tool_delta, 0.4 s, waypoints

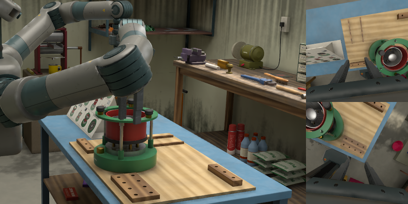R -56 379 1448, 0 100 0, 66 0 -75, 60. L -120 340 1969, 0 100 0, 40 0 -91, 60. Base. Camera 646, 1 22 98, 100 -4 0

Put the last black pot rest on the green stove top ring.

done
